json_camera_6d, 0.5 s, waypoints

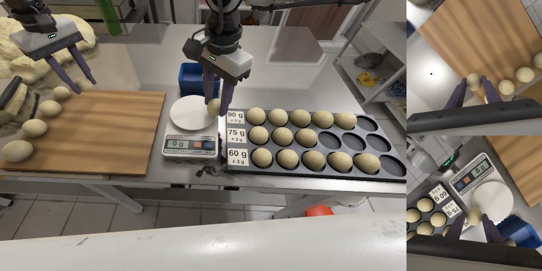R 36 -85 465, 0 55 83, -66 -62 41, 49. L -377 -160 521, -1 56 83, -55 69 -47, 45. Base. Head -4 56. Camera 418, 0 -56 -83
{"right": {"position": [0.036, -0.085, 0.465], "rotation": [-0.747, 0.552, -0.370, -0.664, -0.624, 0.411], "gripper": 0.049}, "left": {"position": [-0.377, -0.160, 0.521], "rotation": [0.834, 0.461, -0.303, -0.552, 0.687, -0.473], "gripper": 0.045}, "base": [0.000, 0.000, 0.000], "head": [-0.069, 0.977]}

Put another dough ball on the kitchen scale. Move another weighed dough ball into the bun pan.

{"right": {"position": [0.155, -0.063, 0.449], "rotation": [-0.747, 0.553, -0.369, -0.665, -0.618, 0.420], "gripper": 0.045}, "left": {"position": [-0.260, -0.139, 0.505], "rotation": [0.835, 0.458, -0.307, -0.551, 0.690, -0.469], "gripper": 0.041}, "base": [0.000, 0.000, 0.000], "head": [-0.069, 0.976]}
